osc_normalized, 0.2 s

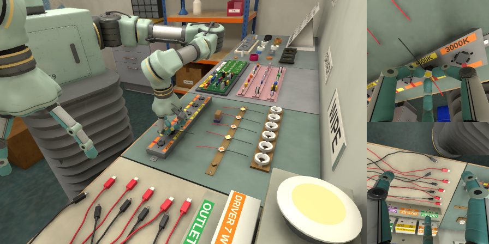R 433 -133 224, 0 0 -100, 0 100 0, 142, tips 0 -82 147, 71 41 147, -71 41 147. L 356 208 37, -4 13 -99, 33 -94 -13, 17, tips 0 18 133, 13 -8 133, -14 -8 133. Base. Camera 837 -156 470, -62 55 -56, 69 72 -6

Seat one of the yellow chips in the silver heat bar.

[0.000, 0.000, 0.000, 0.000, 0.000, 0.000, -1.00, 0.000, 0.000, 0.000, 0.000, 0.000, 0.000, 0.000, 0.000, 0.000, 0.000, 0.000, 0.000, 0.000, 0.000, 0.000, 0.97, 0.000, 0.000, 0.000, 0.000, 0.000, 0.000, 0.000, 0.000, 0.000, 0.000, 0.000, 0.000]
